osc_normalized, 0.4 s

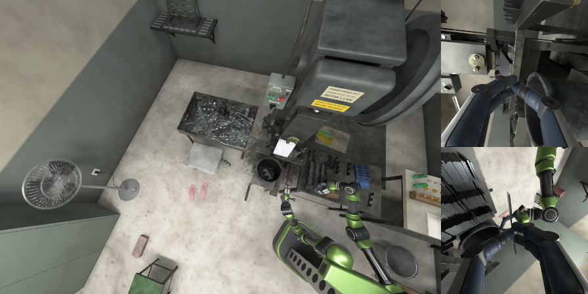R 433 398 838, -64 41 -64, -76 -30 57, 0, tips 0 -8 143, 12 4 146, -12 4 145. L 356 584 713, 92 39 -7, -7 -3 -100, 0, tips 0 3 144, 12 -3 146, -12 -4 146. Base. Camera -38 898 2167, 21 27 -94, 61 -79 -9

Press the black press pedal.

[-0.231, 0.299, 0.016, 0.136, 0.379, -0.138, 1.00, 0.000, 0.000, 0.000, 0.000, 0.000, 0.000, 0.000, 0.000, 0.000, -0.240, -0.207, -0.606, -0.092, 0.177, 0.068, 1.00, 0.000, 0.000, 0.000, 0.000, 0.000, 0.000, 0.000, 0.000, 0.000, 0.000, 0.000, 0.000]
